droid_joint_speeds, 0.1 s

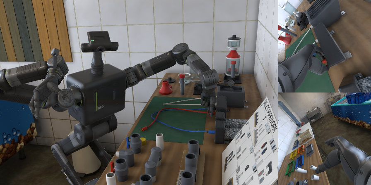R joints 37 117 20 139 -103 102 -19, 365 -413 306, 87 -10 -49, -16 -99 -7, 96, tips 15 -12 123, 21 106 124, 4 106 125, -13 107 122, -28 104 102. L joints 132 42 -129 84 -76 99 -26, 531 351 38, 11 -18 -98, 52 -83 21, 26, tips 15 -26 124, 24 -67 125, 6 -68 125, -10 -41 65, -22 -40 58. Torso joints 169. Base. Camera 1239 -805 669, -69 64 -35, 70 71 -7

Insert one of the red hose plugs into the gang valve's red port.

[0.00, 0.00, 0.00, 0.00, 0.00, 0.00, 0.00, 0.00, 0.000, 0.000, 0.000, 0.000, 0.000, 0.000, 0.000, 0.000, 0.000, 0.000, 0.000, 0.000, 0.000, 0.000, 0.000, 0.08, 0.06, 0.01, 0.17, 0.02, 0.04, 0.11, 0.74, 0.000, 0.000, 0.000, 0.000, 0.000, 0.000, 0.000, 0.000, 0.000, 0.000, 0.010, 0.006, 0.009, 0.002, 0.015, 0.000, 0.000, 0.000, 0.00]
